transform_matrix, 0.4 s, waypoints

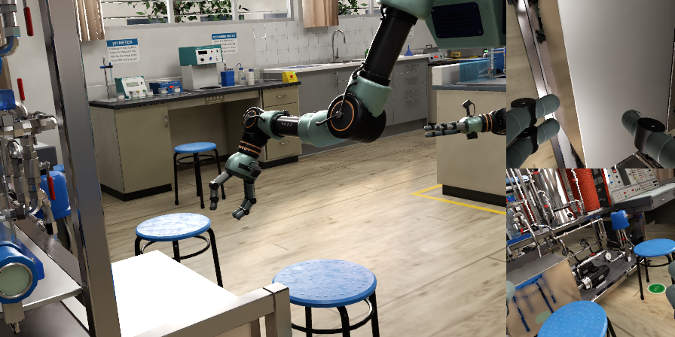R 465 -338 862, 62 78 -7, 75 -61 -23, 126, tips 0 -75 146, 12 74 147, -12 74 147. L 491 467 776, 9 47 -88, 17 86 48, 53, tips 0 36 145, 12 -34 147, -12 -34 147. Camera -676 1174 1180, 81 -55 -22, -58 -81 -7
right matrix: 0.225 0.755 0.616 0.465 -0.090 -0.613 0.785 -0.338 0.970 -0.232 -0.070 0.862; gripper: 0.126; thumb: 0.000 -0.075 0.146; index: 0.012 0.074 0.147; middle: -0.012 0.074 0.147
left matrix: -0.982 0.166 0.087 0.491 0.188 0.863 0.469 0.467 0.003 0.477 -0.879 0.776; gripper: 0.053; thumb: 0.000 0.036 0.145; index: 0.012 -0.034 0.147; middle: -0.012 -0.034 0.147

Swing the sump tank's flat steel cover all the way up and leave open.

right matrix: 0.224 0.755 0.616 0.465 -0.089 -0.613 0.785 -0.338 0.970 -0.231 -0.070 0.761
left matrix: -0.982 0.166 0.087 0.491 0.188 0.863 0.469 0.467 0.003 0.477 -0.879 0.675; index: 0.012 -0.034 0.146; middle: -0.012 -0.034 0.146
